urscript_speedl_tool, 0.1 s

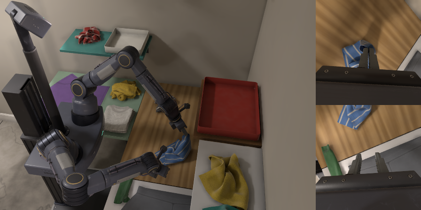R -9 1221 791, 22 89 39, 87 0 -49, 33. L 125 1244 1051, 43 90 -5, 33 -21 -92, 2. Base. Camera 2154, -1 70 72, 100 2 0

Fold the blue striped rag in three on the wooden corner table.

speedl(in_tool([0.016, 0.012, 0.016, -0.09, -0.31, 0.14]), a=5) # right
rq_move(186) # right
speedl(in_tool([0.019, 0.014, 0.097, 0.00, 0.00, 0.00]), a=5) # left
rq_move(246) # left
set_base([0.000, 0.000, 0.00])
